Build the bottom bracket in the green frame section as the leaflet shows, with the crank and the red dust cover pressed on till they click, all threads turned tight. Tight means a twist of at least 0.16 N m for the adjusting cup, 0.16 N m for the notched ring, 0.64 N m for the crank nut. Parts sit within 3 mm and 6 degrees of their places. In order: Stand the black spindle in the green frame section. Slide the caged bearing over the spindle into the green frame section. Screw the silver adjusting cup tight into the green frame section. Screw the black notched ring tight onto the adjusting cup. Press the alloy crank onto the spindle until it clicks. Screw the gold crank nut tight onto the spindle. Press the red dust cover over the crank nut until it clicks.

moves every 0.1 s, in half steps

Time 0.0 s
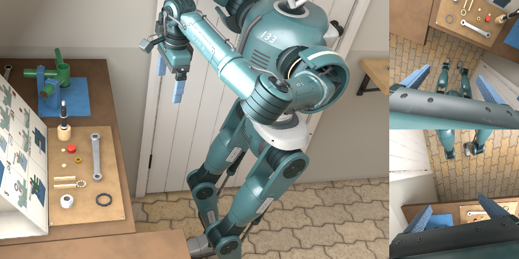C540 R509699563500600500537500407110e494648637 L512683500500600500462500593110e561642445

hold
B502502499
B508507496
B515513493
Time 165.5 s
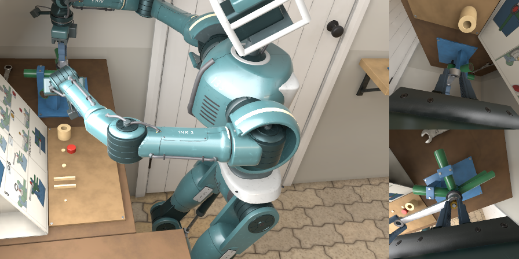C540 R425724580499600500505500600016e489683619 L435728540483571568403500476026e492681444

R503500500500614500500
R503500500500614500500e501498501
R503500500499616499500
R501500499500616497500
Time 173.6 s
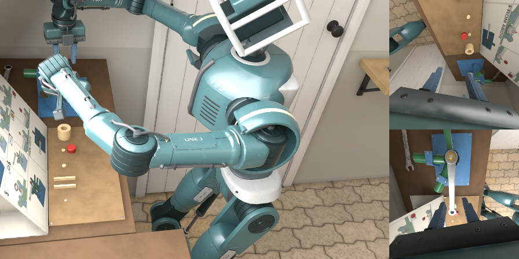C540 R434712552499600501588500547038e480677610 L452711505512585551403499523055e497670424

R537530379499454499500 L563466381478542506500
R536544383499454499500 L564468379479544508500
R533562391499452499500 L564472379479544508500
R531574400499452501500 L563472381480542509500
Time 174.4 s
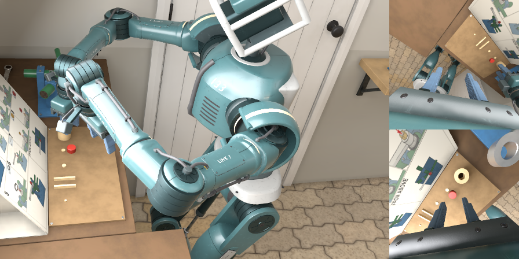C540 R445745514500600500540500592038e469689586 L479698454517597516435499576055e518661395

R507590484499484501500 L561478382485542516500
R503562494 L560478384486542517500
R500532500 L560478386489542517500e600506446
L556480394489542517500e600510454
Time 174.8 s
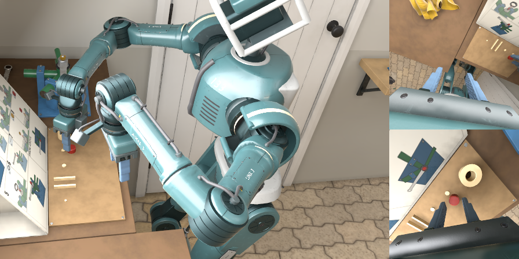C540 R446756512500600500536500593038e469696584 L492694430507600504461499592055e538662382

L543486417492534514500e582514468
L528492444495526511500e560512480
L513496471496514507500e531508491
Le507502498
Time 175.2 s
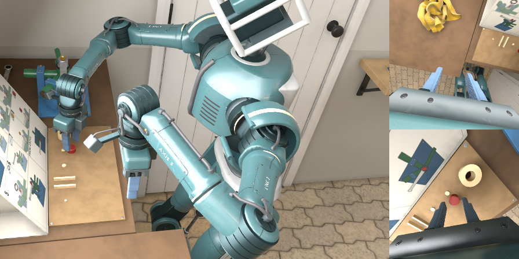C540 R446756513500600500536500593038e469695584 L497692420500600500476500597055e552664377

hold
hold
R500512500
R499524501
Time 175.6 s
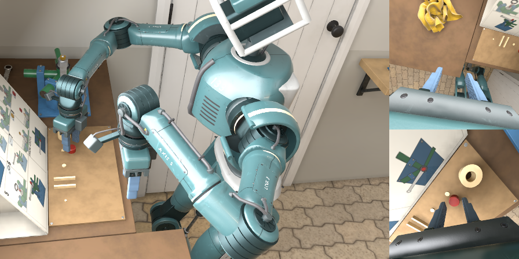C540 R446758513500600500536500593038e470696584 L497692420500600500476500597055e552664377

R499526501
R500520500
R501512499
hold
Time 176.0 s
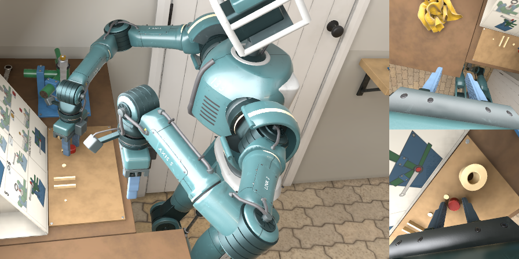C540 R445761513500600500536500593038e470698584 L497692420500600500476500597055e552664377

hold
R500500500500500500462
hold
hold
hold
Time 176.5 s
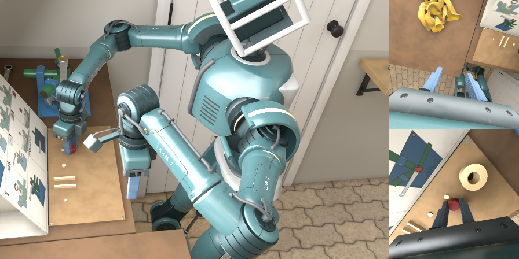C540 R445761513500600500536500593026e470698584 L497692420500600500476500597055e552664377

hold
hold
R499474501
R497444503
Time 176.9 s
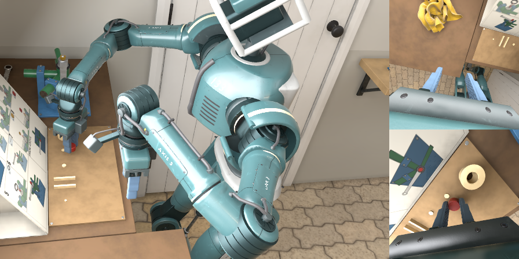C540 R445758513500600500536500593026e470697584 L497692420500600500476500597055e552664377

R496410510500498500500
R495390520501496499500
R490382534501492499500
R483386550500490500500
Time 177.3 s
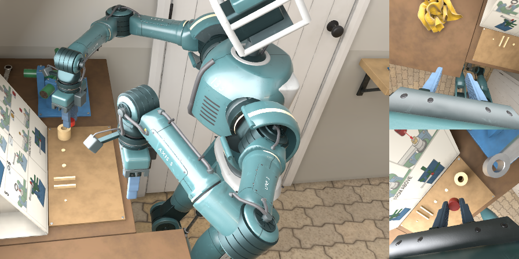C540 R444735518500600500532500595026e469688588 L497692420500600500476500597055e552664377

R479394569500490500500
R474404583501490499500
R472420594501490499500
R468434604500490500500
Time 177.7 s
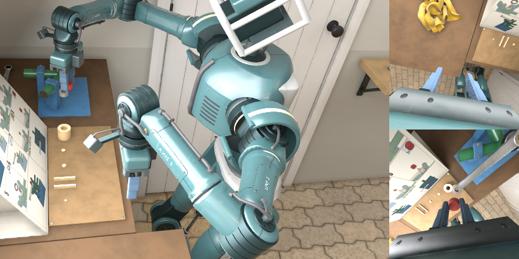C540 R438716537500600500525500597026e473679599 L497692420500600500476500597055e552664377

R465450613500490500500
R463464619500490500500e537480554
R461482620501490499500
R463496619501490501500
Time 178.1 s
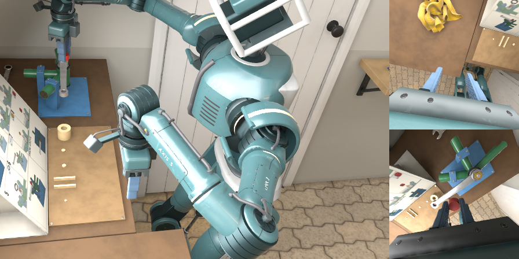C540 R431709562501600500518500598026e481675611 L497692420500600500476500597055e551665377

R465518613501492501500
R471536599500494500500
R481544564
R491542530
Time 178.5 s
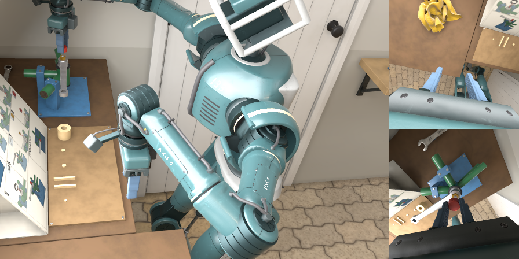C540 R425716580501600499514501599026e488677618 L497692420500600500476500597055e551664377

R496526507
R500510500
hold
hold
R500500500
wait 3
R500502500
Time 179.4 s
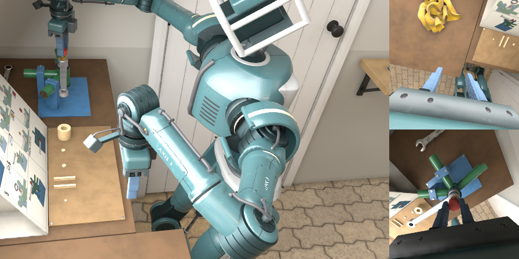C540 R425718580500600500514500599026e488678618 L497692420500600500476500597055e551664377

R499506501
R499510501
R500512500
R501512499
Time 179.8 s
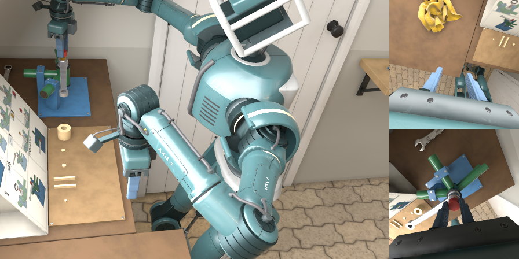C540 R425720580500600500514500599026e488679619 L497692420500600500476500597055e551664377

R500512500
R500512500
R500510500
R500508500
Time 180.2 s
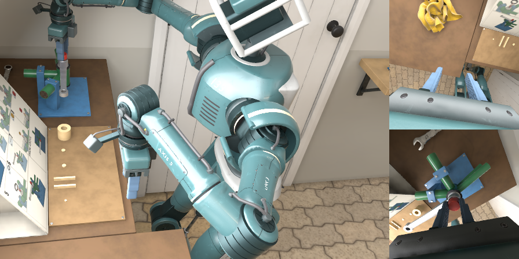C540 R425723580500600500514500599026e489680619 L497692420500600500476500597055e551664377

R500506500
R500506500
R500506500
R500500500
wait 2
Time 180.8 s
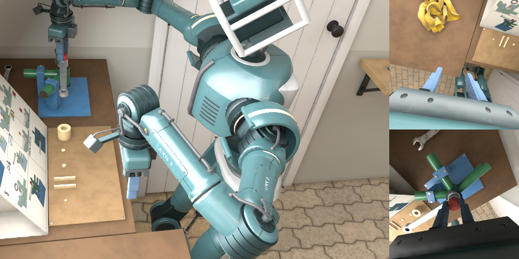C540 R425723580500600500514500599026e489680619 L497692420500600500476500597055e551664377

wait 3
R500508500
R500514500
R500520500
R500526500
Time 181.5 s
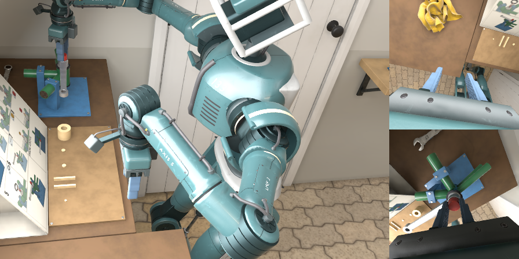C540 R425723580499600500514500599026e489680619 L497692420500600500476500597055e551664377

R500528500501500499500
R500530500
R500532500
hold
hold
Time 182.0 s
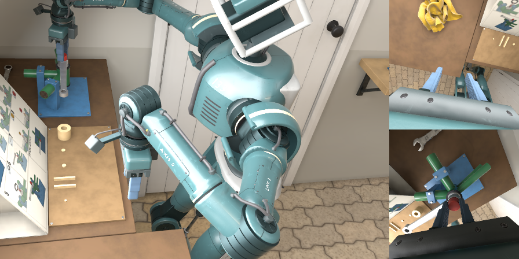C540 R425723580499600500515500599026e489680619 L497692420500600500476500597055e551664377

R500516500500498497500
R500500500500496497500
R500498500
hold
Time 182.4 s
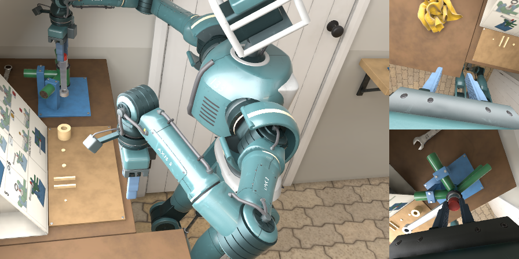C540 R425723580500600501513499599026e488680619 L497692420500600500476500597055e551665377

hold
R500498500500498500512
hold
hold
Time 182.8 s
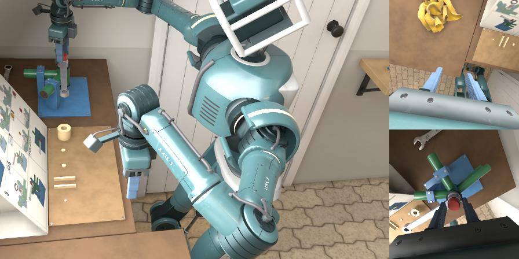C540 R425723580500600501512499599038e489680619 L497692420500600500476500597055e551664377

hold
R500496500
R500478500
R500458500
R500436500
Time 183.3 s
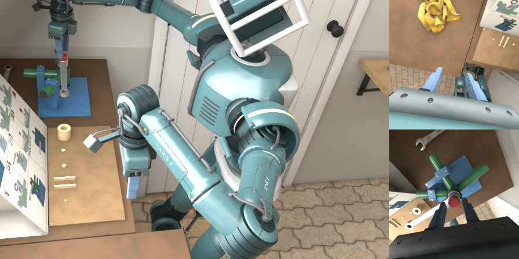C540 R425719580500600501512500599038e488679618 L497692420500600500476500597055e551664377

R500426500
R500434500
R500454500
R500476500
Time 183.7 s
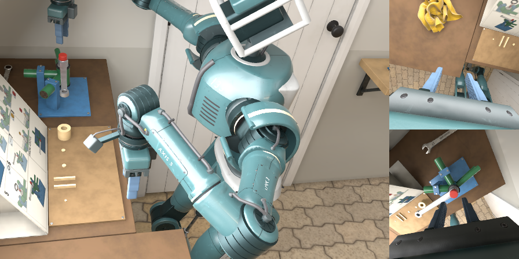C540 R425705580500600501512500599038e486675617 L497692420500600500476500597055e551664377

hold
hold
hold
hold
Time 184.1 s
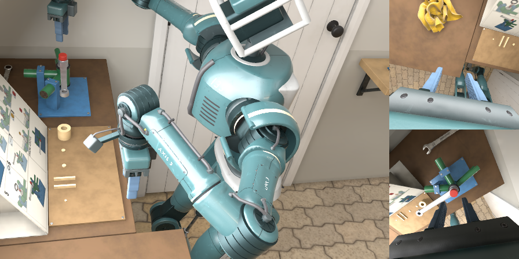C540 R425704580500600501512500599038e486674616 L497692420500600500476500597055e551664377

hold
hold
hold
hold
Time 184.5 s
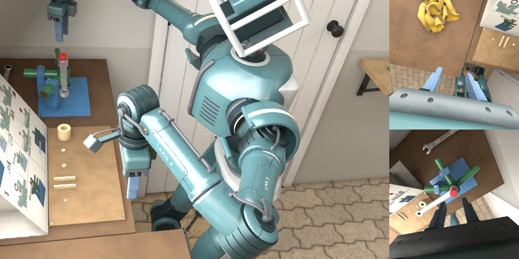C540 R425704580500600501512499599038e486674616 L497692420500600500476500597055e551664377

done
